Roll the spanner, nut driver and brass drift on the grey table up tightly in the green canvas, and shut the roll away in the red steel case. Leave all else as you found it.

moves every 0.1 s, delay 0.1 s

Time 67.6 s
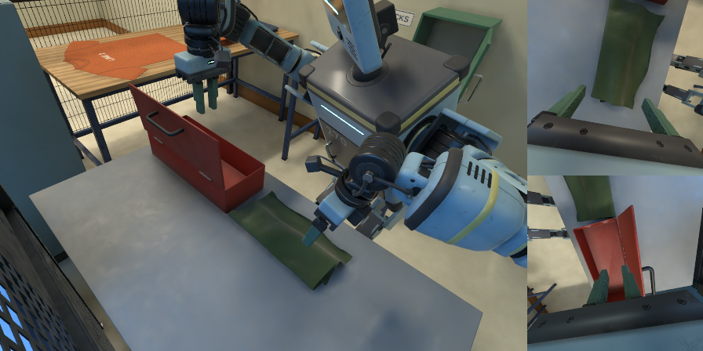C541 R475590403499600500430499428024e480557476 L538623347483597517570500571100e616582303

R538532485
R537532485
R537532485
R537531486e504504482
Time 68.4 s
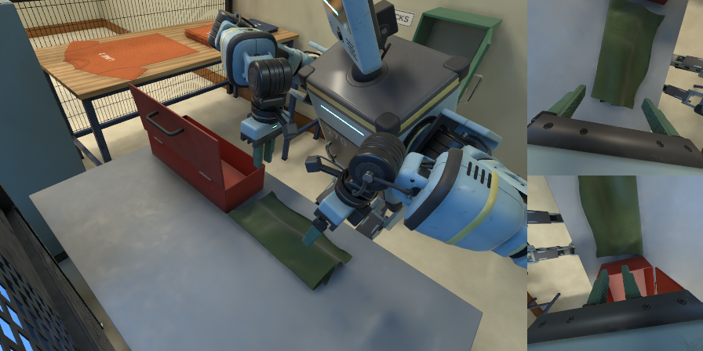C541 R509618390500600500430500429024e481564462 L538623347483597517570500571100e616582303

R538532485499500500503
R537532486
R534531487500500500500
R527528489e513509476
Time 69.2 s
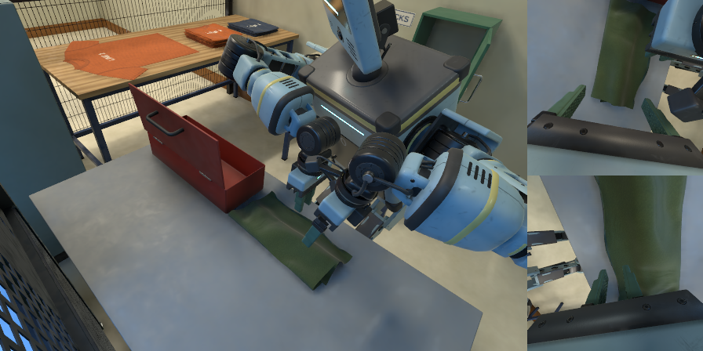C541 R534643381500600500430500429027e490572442 L538623347483597517570500571100e616582303

R500501500
hold
hold
R500504500
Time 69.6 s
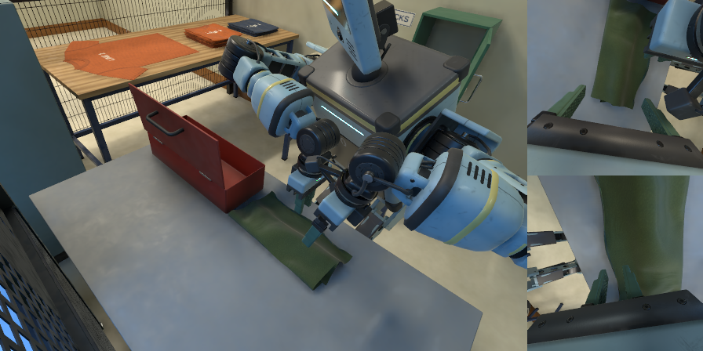C541 R534644381500600500430500429027e490572441 L538623347483597517570500571100e616582303

R500510500
R501517501
R501521501
R501521501
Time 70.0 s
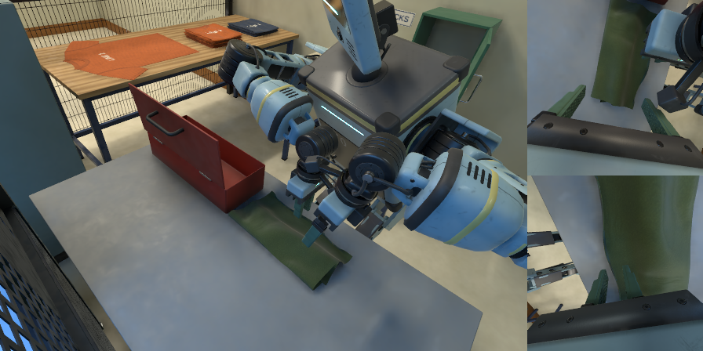C541 R535649381500600500430500429027e490575441 L538623347483597517570500571100e616582303

R500518501
R500512500
R500507500
R500504500
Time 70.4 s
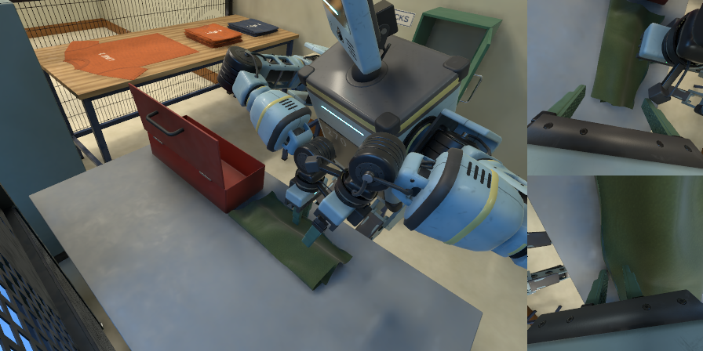C541 R535656381500600500430500429027e490579439 L538623347483597517570500571100e616582303

R500504500500500500473
hold
R500504501501500499500
hold
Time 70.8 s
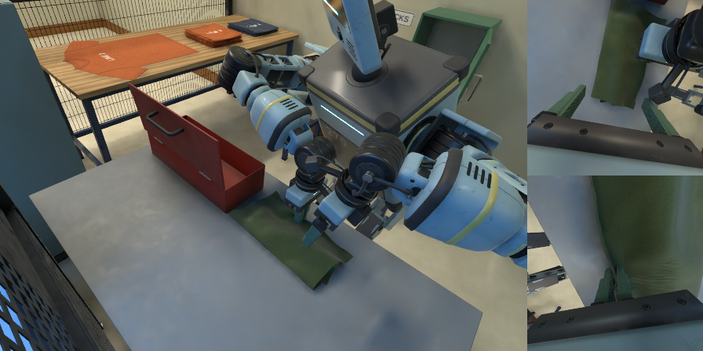C541 R535656381499600499430499429005e490578439 L538624347483597517570500571100e616582303

R500504501
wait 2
R501501502
R502498503
R503492504
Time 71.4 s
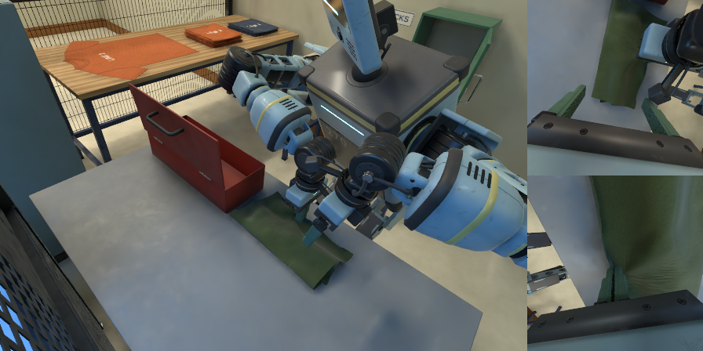C541 R535655381500600500430500429002e490579439 L538624347483597517570500571100e616582303

R505487506
R508487508
R510490510
R511494511
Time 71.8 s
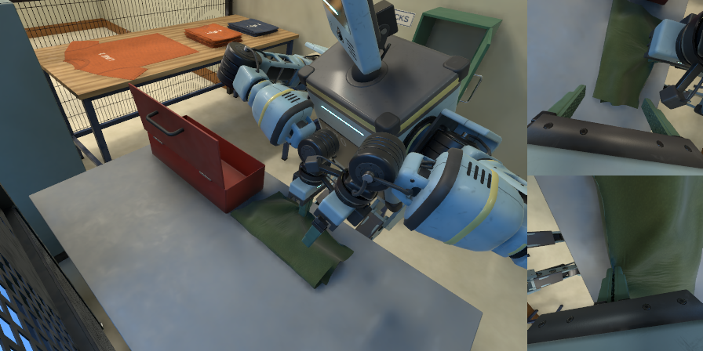C541 R537651384500600500430500429002e490576441 L538623347483597517570500571100e616582303

R511497511
R508498508e502493501
R505498505
R503499503
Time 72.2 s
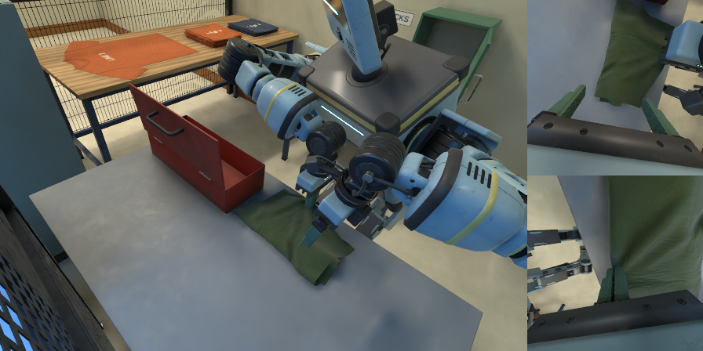C541 R541649388500600500430500429002e490573441 L538623347483597517570500571100e616582303

hold
hold
hold
hold
R500495499
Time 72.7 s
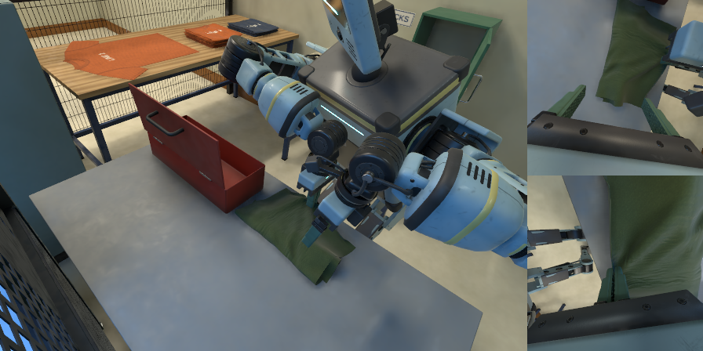C541 R542649389500600500430500429002e491572441 L538623347483597517570500571100e616582303

R499488498499500501500
R497479497498500503500
R495473496497500503500
R493468493496500504500
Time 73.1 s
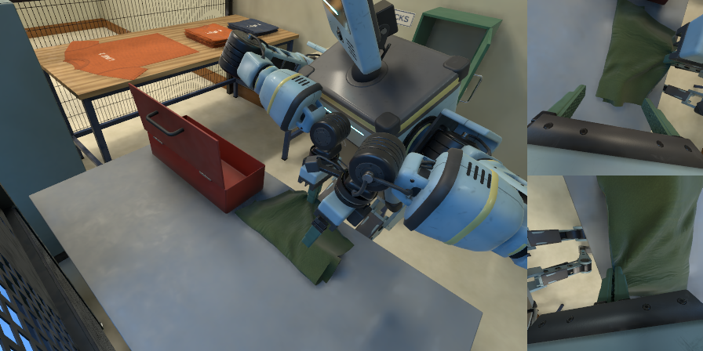C541 R541642388497600498430497429002e491569442 L538623347483597517570500571100e616582303

R492467492496500504500
R493469493497500503500
R495473496497500503500
R500481500
